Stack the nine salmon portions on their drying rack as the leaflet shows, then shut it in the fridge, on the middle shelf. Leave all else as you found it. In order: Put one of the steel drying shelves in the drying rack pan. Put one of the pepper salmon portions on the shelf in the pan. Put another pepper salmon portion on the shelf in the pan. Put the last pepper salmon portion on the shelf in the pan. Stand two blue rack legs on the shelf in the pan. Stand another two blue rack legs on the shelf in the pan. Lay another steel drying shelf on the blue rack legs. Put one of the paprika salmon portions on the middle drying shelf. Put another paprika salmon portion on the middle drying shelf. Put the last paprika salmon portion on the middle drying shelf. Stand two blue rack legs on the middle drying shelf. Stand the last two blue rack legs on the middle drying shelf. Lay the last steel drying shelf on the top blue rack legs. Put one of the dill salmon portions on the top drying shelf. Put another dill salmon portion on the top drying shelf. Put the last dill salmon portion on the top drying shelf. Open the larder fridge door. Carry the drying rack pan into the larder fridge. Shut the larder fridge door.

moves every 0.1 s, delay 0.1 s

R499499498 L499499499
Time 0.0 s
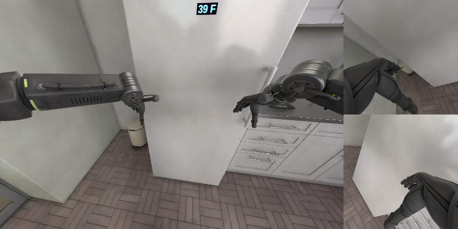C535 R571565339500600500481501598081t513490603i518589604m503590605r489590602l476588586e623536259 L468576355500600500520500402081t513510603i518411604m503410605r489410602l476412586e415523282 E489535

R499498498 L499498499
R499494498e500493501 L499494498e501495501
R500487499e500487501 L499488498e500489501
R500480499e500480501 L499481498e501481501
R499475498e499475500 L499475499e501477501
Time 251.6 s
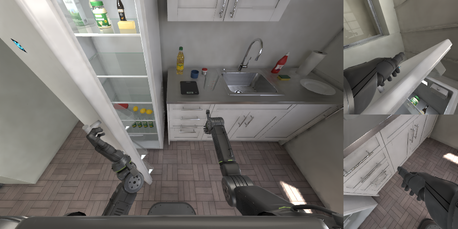C549 R552664364440572535580554526000t554580567i520568588m504571593r489566589l473557576e561622266 L450579307505450586590540518000t554420567i519432588m504430593r489434589l473442576e437624209 E500549

L535450526511505510500e495510568
L534449526511506511500e494504572
L533450527511506511500e497499572
L531452527510504510500e499494570
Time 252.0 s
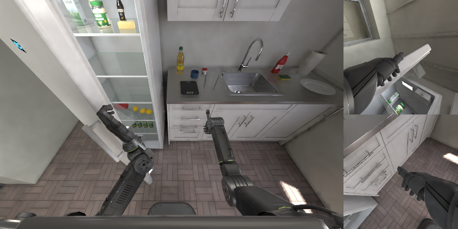C549 R552664363440572535580554526000t554580567i520568588m504571593r489566589l473557576e561622265 L463561316514441579586547521000t554420567i519432588m504430593r489434589l473442576e436628232 E500549

L523462527508499508500e506492559
L511476526505491505500e513492543
L500489525502484503500e517494531
L494496524501479501500
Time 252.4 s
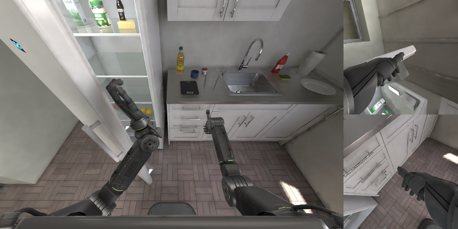C549 R552664363440572535580554526000t554580567i520568588m504571593r489566589l473557576e561622265 L472547325519434573581553527000t554420567i519432588m504430593r489434589l473442576e438626253 E500549

L492499524500477501500
L491499525500477500500
L491499525499477500500
L490499524499477500500
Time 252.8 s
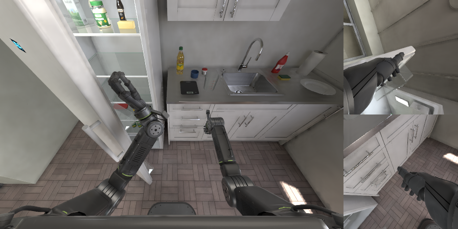C549 R552664363440572535580554526000t554580567i520568588m504571593r489566589l473557576e561622265 L469546335500434575570553548000t554420567i519432588m504430593r489434589l473442576e445624262 E500549

L489499523499477500500
L487500523500478500500
L480500521500482499500
L468500518
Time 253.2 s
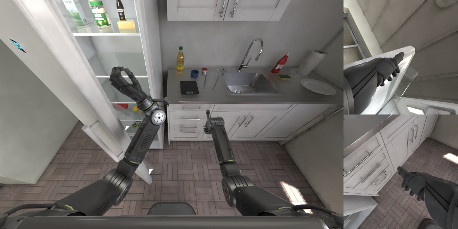C549 R552664363440572535580554526000t554580567i520568588m504571593r489566589l473557576e561622265 L464546343479434572554553565000t554420567i519432588m504430593r489434589l473442576e451620270 E500549

L460499510500495499500
L459499498500498498500
L460498483502498496500e481505489
L461498471503497493500e484508483
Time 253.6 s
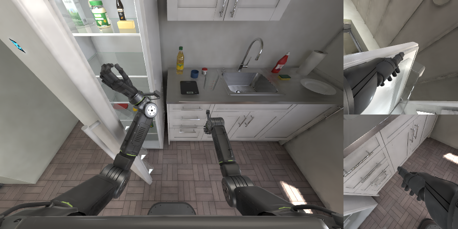C549 R552664363440572535580554526000t554580567i520568588m504571593r489566589l473557576e561622265 L452546348471434569548553570000t554420567i519432588m504430593r489434589l473442576e447619272 E500549

L458497462505496491500
L452497456506495489500r499497500
L447497455508495489500
L445497457509494489500
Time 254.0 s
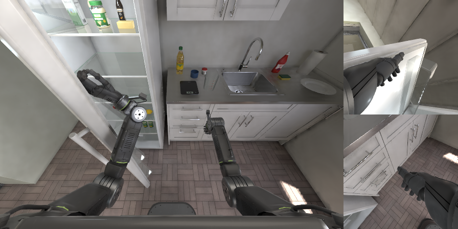C549 R552664363440572535580554526000t554580567i520568588m504571593r489566589l473557576e560622264 L437545336462434565549545574000t554420567i519432588m504430593r489436589l473442576e441622265 E500549

L445497460509494489500r499498500
L445497462509494489500r500499500
L445497464510493490500r500501500e486501490
L444497464511492490500e485500494
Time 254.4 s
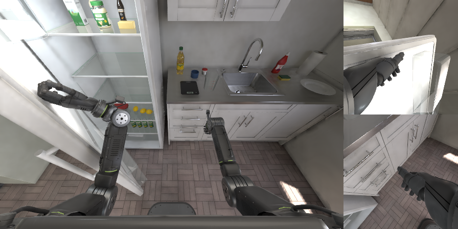C549 R552664363440572535580554526000t554580567i520568588m504571593r489566589l473557576e561622265 L418545323450434556549531581000t554420567i519432588m504430593r488433589l473442576e438624259 E500549

L442497466511493490500
L440497467511494490500
L438497470511496490500r500499500
L438497471512500490500e498497506
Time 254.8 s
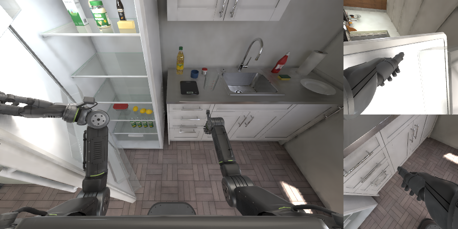C549 R552664363440572535580554526000t554580567i520568588m504571593r489566589l473557576e561622265 L397543311438434543545515588000t554420567i519432588m504430593r489435589l473442576e432624256 E500549

L437497474513504490500e499497508
L436497476513507489500e494495509
L435498479513508489500e485493510
L434498482513508490500e480490511
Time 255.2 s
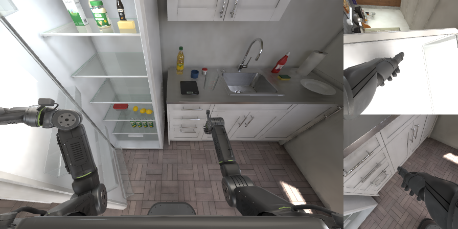C549 R552664363440572535580554526000t554580567i520568588m504571593r489566589l473557576e561622265 L375542301432436535548497587000t554420567i519432588m504430593r489434589l473442576e430623257 E500549

L432498485514509492500m500499501e476488510
L431498487514509495500m500498501
L431499490514510498500
L431499493515510499500
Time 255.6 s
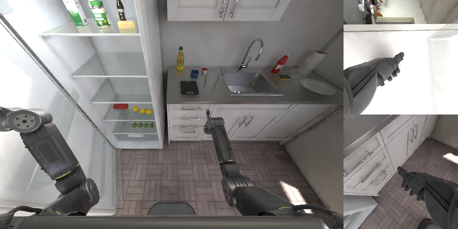C549 R552664363440572535580554526000t554580567i520568588m504571593r489566589l473557576e561622265 L351542296430436532556478580000t554420567i519432588m504430593r489434589l473442576e422619260 E500549

L430499496515511499500
L430499498515512499500
L431500500515514499500e466477503
L432500502515516498500e466474502
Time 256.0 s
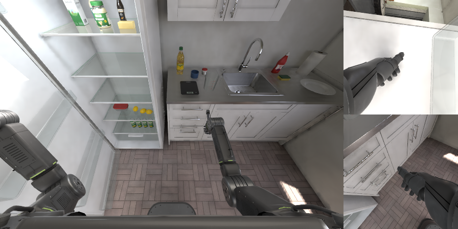C549 R552664363440572535580554526000t554580567i520568588m504571593r489566589l473557576e561622265 L327541294434430528566465567000t554420567i519432588m504429594r489434589l473442576e411613262 E500549

L435500505515517497500e468472503
L440500507514516496500e470470505
L446501509513515496500
L452500510512514496500m500501500
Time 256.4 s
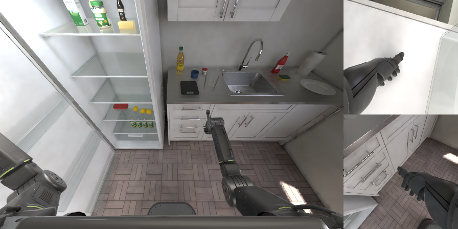C549 R552664363440572535580554526000t554580567i520568588m504571593r489566589l473557576e561622265 L304541296438426527576454546000t554420567i519432588m504429594r489434589l473442576e399604263 E500549

L458500510510512496500
L463500510509511496500
L469500510507510496500
L473501509506509497500
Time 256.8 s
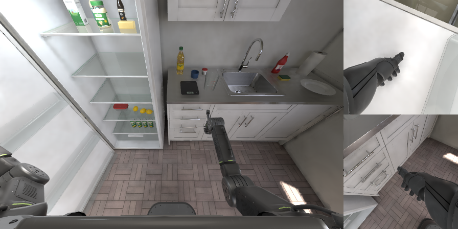C549 R552664363440572535580554526000t554580567i520568588m504571593r489566589l473557576e562622265 L288540300440425526579446528000t554420567i519432588m504429594r489434589l473442576e392593265 E500549

L476501509506508497500
L479501509505507497500e487474503
L484500507504505497500e488477500
L491500504502503498500
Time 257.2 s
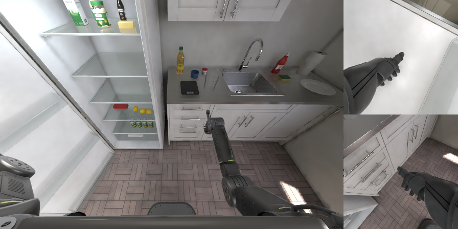C549 R552664363440572535580554526000t554580567i520568588m504571593r489566589l473557576e562622265 L279541303440424526580442516000t554420567i519432588m504430594r489434589l473442576e387584267 E500549

hold
hold
hold
hold
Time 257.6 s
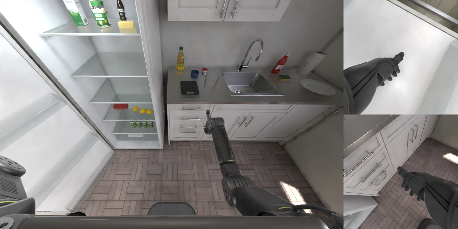C549 R552664363440572535580554526000t554580567i520568588m504571593r489566589l473557576e562622265 L276541304440425526579441512000t554420567i519432588m504430594r489434589l473442576e385581267 E500549

hold
hold
hold
L503498498
hold
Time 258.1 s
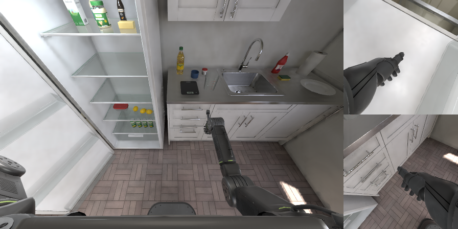C549 R552664363440572535580554526000t554580567i520568588m504571593r489566589l473557576e562622265 L276541304439425526579440512000t554420567i519432588m504430594r489434589l473442576e385581266 E500549

hold
hold
hold
L506499505498502502500
L515500524493507506500
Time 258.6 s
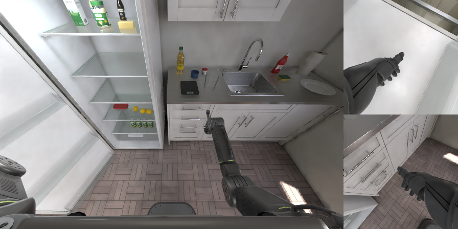C549 R552664363440572535580554526000t554580567i520568588m504571593r489566589l473557576e562622265 L276541304440425526579441512000t554420567i519432588m504430594r489434589l473442576e385581267 E500549

L532505552486514511500
L554514584477523516500e517522510
L581531612469533520500e524530513
L610557632461543522500e531536513
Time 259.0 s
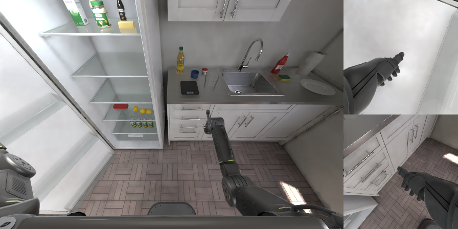C549 R552664363440572535580554526000t554580567i520568588m504571593r489566589l473557576e562622265 L289544326457425550588454507000t554420567i519432588m504430594r489434589l473442576e388585268 E500549

L641588638453550521500e537541510
L667621626446554517500e544544507
L684648598439554514500e548545502
L689663560436551511500e551543497
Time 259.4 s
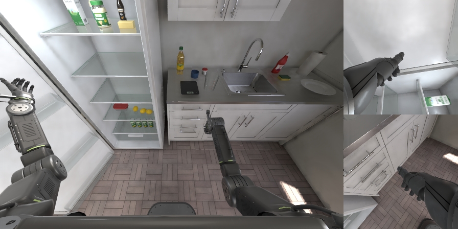C549 R552664363440572535580554526000t554580567i520568588m504571593r489566589l473557576e562622265 L340578375515464592591470473000t554420567i519432588m504430594r489434589l473442576e401598272 E500549

L680664520435544510500e551539494
L660650487437536510500e550533492
L634627463443527511500e547527491
L607599452451519512500e543521491
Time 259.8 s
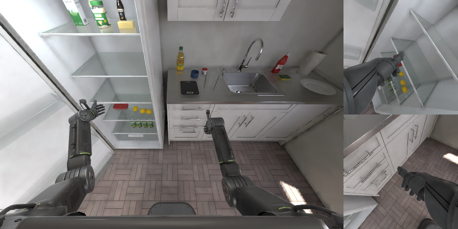C549 R552664363440572535580554526000t554580567i520568588m504571593r489566589l473557576e561622265 L401635382560535572577451459000t554420567i519432588m504430594r489434589l473442576e419613270 E500549

L580572452460513511500e536516492
L556548460471508510500e528510495
L534528473481505507500e518506498
L516513485
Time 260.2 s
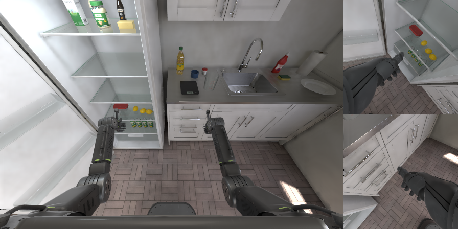C549 R552664363440572535580554526000t554580567i520568588m504571593r489566589l473557576e561622265 L428661366561568540579446472000t554420567i519432588m504430594r489434589l473442576e432620266 E500549

hold
hold
hold
hold
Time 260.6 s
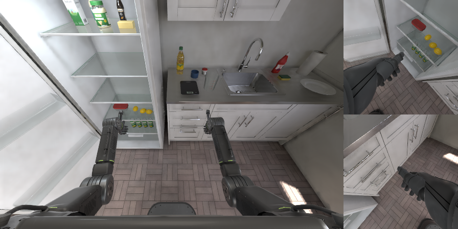C549 R552664363440572535580554526000t554580567i520568588m504571593r489566589l473557576e561622265 L431664363560572535580446473000t554420567i519432588m504430594r489434589l473442576e435621265 E500549

hold
hold
L499499500
hold
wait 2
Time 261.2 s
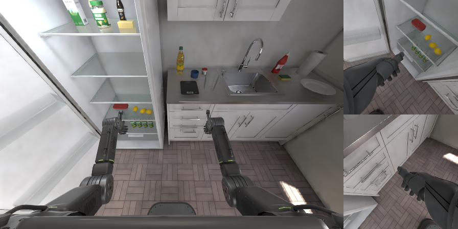C549 R552664363440572535580554526000t554580567i520568588m504571593r489566589l473557576e561622265 L430664363560572535580446473000t554420567i519432588m504430594r489434589l473442576e435621266 E500549

hold
B498499499
B495496496
B492493492
B488490489
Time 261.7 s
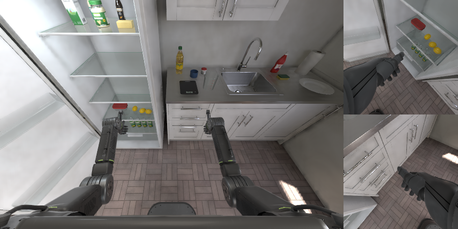C549 R552664363440572535580554526000t554580567i520568588m504571593r489566589l473557576e561622265 L431664363561572535580446473000t554420567i519432588m504430594r489434589l473442576e435621265 E500549

B483487486
B480485483
B477482480
B473479477
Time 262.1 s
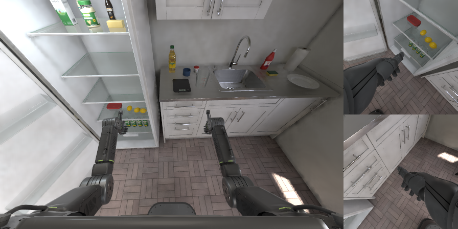C549 R552663363440572535580554526000t554580567i520568588m504571593r489566589l473557576e560622266 L430663363560572535580446473000t554420567i519432588m504430594r489434589l473442576e433621266 E500549

B469477474
B466475471
B463472468
B460470466
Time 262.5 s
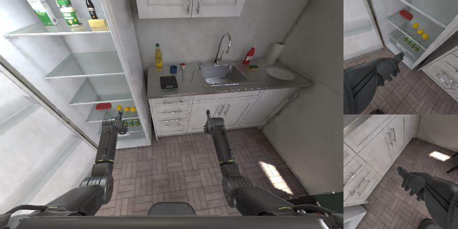C549 R552664363440572535580554526000t554580567i520568588m504571593r489566589l473557576e559622267 L431664363560572535580446473000t554420567i519432588m504430594r489434589l473442576e433621266 E500549

B457468464
B454466461
B452464459
B450463457
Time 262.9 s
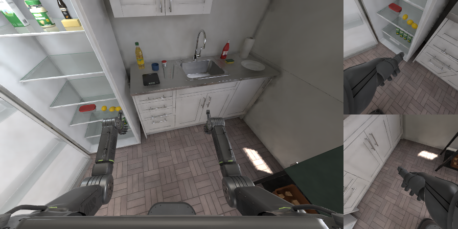C549 R552664363440572535580554526000t554580567i520568588m504571593r489566589l473557576e558622268 L430664363560572535580446473000t554420567i519432588m504430594r489434589l473442576e432621266 E500549

B447462456
B445460454
B444459453
B443458451
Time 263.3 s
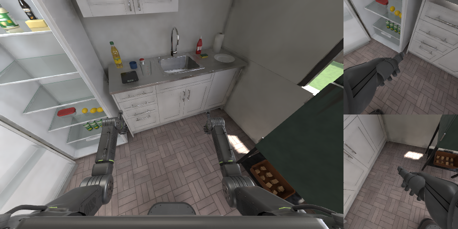C549 R552664363440572535580554526000t554580567i520568588m504571593r489566589l473557576e558622268 L430663363560572535580446473000t554420567i519432588m504430594r489434589l473442576e431621267 E500549

B441458450
B440457450
B440456450
B440456449
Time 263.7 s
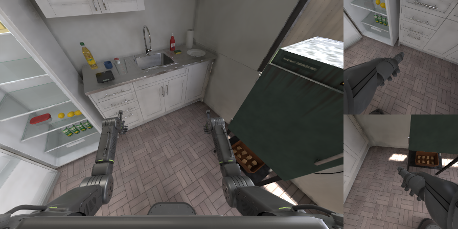C549 R552664363440572535580554526000t554580567i520568588m504571593r489566589l473557576e557622269 L430663363560572535580446473000t554420567i519432588m504430594r489434589l473442576e431621267 E500549

B439456449
B439456449
B440457449
B440457450
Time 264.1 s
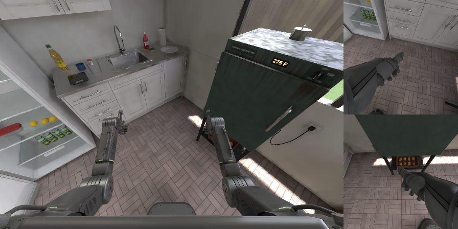C549 R552664363440572535580554526000t554580567i520568588m504571593r489566589l473557576e557622269 L430663363560572535580446473000t554420567i519432588m504430594r489434589l473442576e431621267 E500549

B441457451
B443458451
B444460452
B445461454
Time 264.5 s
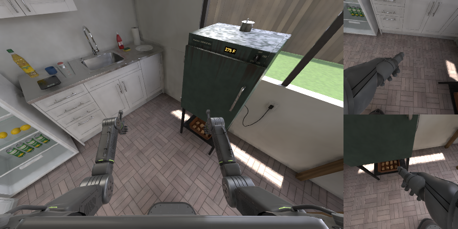C549 R552664363440572535580554526000t554580567i520568588m504571593r489566589l473557576e557622269 L430663363560572535580446473000t554420567i519432588m504430594r489434589l473442576e431621268 E500549

B447461456
B450463458
B452465459
B454466461
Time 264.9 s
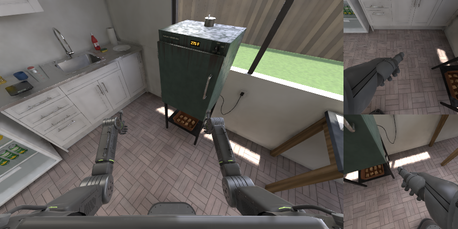C549 R552664363440572535580554526000t554580567i520568588m504571593r489566589l473557576e558622269 L430663363560572535580446473000t554420567i519432588m504430594r489434589l473442576e431621268 E500549

B457468463
B460470466
B463472469
B466474471
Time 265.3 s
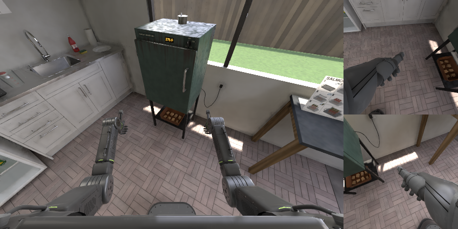C549 R552664363440572535580554526000t554580567i520568588m504571593r489566589l473557576e558622268 L430663364560572535580446473000t554420567i519432588m504430594r489434589l473442576e432621267 E500549

B470477474
L499500499 B473480477
B476482480
B480484483
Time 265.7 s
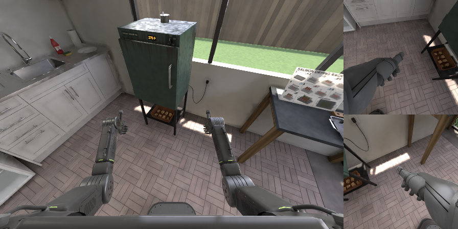C549 R552664363440572535580554526000t554580567i520568588m504571593r489566589l473557576e559622267 L430663364560572535580446473000t554420567i519432588m504430594r489434589l473442576e433621267 E500549

B484487486
B488491489
B491493492
B495496496
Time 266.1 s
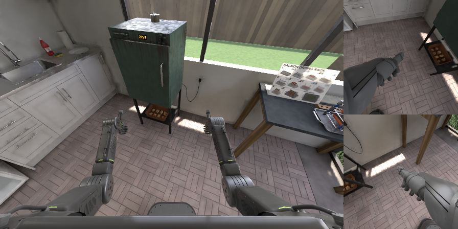C549 R552664363440572535580554526000t554580567i520568588m504571593r489566589l473557576e560622266 L430663364560572535580446473000t554420567i519432588m504430594r489434589l473442576e433621267 E500549

hold
B500497499
B500493498
B501488497
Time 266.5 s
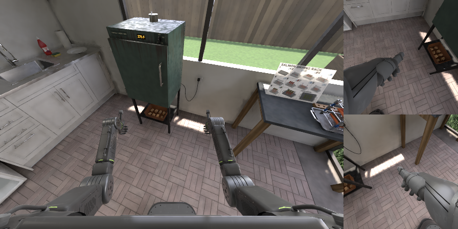C549 R552664363440572535580554526000t554580567i520568588m504571593r489566589l473557576e561622265 L431664363561572535580446473000t554420567i519432588m504430594r489434589l473442576e435621266 E500549

B501484496
B501480496
B501476495
B501472493
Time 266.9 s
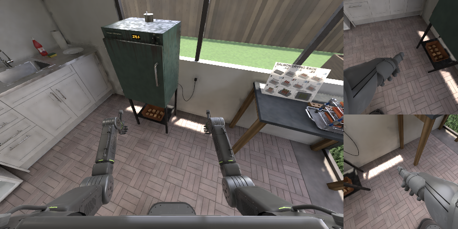C549 R552664363440572535580554526000t554580567i520568588m504571593r489566589l473557576e560622265 L431663363560572535580446473000t554420567i519432588m504430594r489434589l473442576e433621266 E500549

B501468492
B502465492
B502461491
B502457490
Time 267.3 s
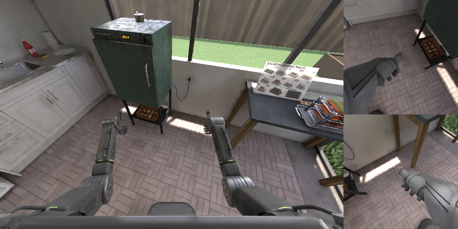C549 R552663363440572535580554526000t554580567i520568588m504571593r489566589l473557576e559622265 L431664363561572535580446473000t554420567i519432588m504430594r489434589l473442576e433621265 E500549

B502453489
B502451488
B502448488
B502445487
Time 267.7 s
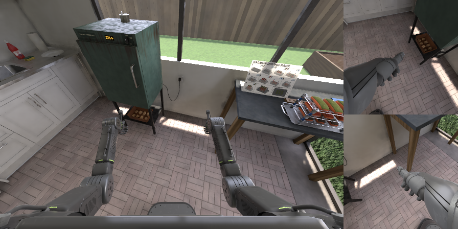C549 R552664363440572535580554526000t554580567i520568588m504571593r489566589l473557576e558622265 L431664363560572535580446473000t554420567i519432588m504430594r489434589l473442576e432621265 E500549

B502442486
B502439486
B503437486
B503435485
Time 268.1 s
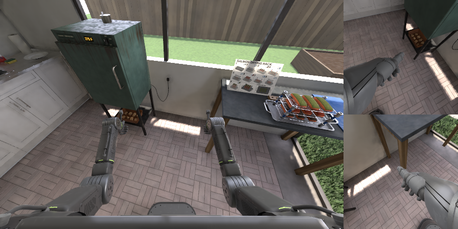C549 R552664363440572535580554526000t554580567i520568588m504571593r489566589l473557576e558622265 L431664363561572535580446473000t554420567i519432588m504430594r489434589l473442576e431621265 E500549

B502434484
B502432484
B502431484
B503429483
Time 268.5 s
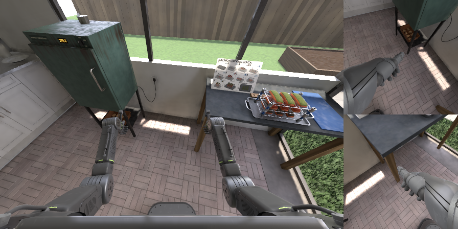C549 R552663363440572535580554526000t554580567i520568588m504571593r489566589l473557576e557622265 L431664363560572535580446473000t554420567i519432588m504430594r489434589l473442576e431621265 E500549

B503429483
B502428483
B502428483
B503428483
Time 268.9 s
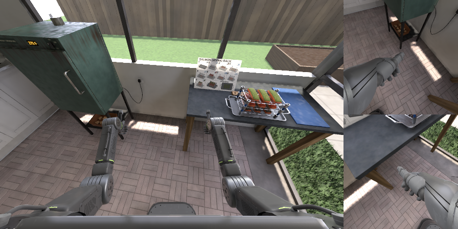C549 R552664363440572535580554526000t554580567i520568588m504571593r489566589l473557576e557622265 L430664363560572535580446473000t554420567i519432588m504430594r489434589l473442576e430621265 E500549

B503428483
B502428484
B502429484
B503431484
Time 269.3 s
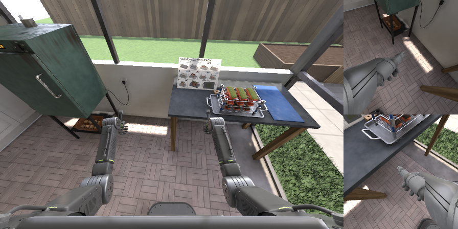C549 R552664363440572535580554526000t554580567i520568588m504571593r489566589l473557576e557622265 L430664363560572535580446473000t554420567i519432588m504430594r489434589l473442576e430621265 E500549

B503432484
B502433484
B502434484
B502436485
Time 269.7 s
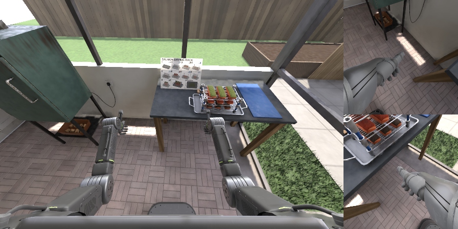C549 R552664363440572535580554526000t554580567i520568588m504571593r489566589l473557576e557622265 L430664363560572535580446473000t554420567i519432588m504430594r489434589l473442576e431621265 E500549

B502439486
B502441486
B503444487
B503447487
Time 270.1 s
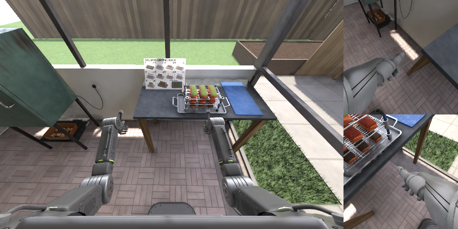C549 R552664363440572535580554526000t554580567i520568588m504571593r489566589l473557576e557622265 L430663363560572535580446473000t554420567i519432588m504430594r489434589l473442576e431621265 E500549

B502449488
B501452489
B502456490
B502459490
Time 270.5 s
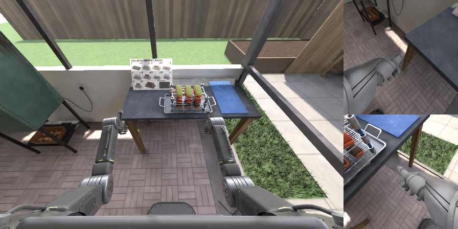C549 R552664363440572535580554526000t554580567i520568588m504571593r489566589l473557576e558622265 L430663363560572535580446473000t554420567i519432588m504430594r489434589l473442576e431621265 E500549

B502463491
B501467492
B501470493
B501474494
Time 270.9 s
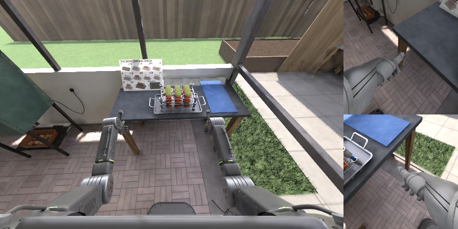C549 R552664363440572535580554526000t554580567i520568588m504571593r489566589l473557576e559622265 L430664363560572535580446474000t554420567i519432588m504430594r489434589l473442576e432621265 E500549

B501479495
B501483496
B501487497
B500491498
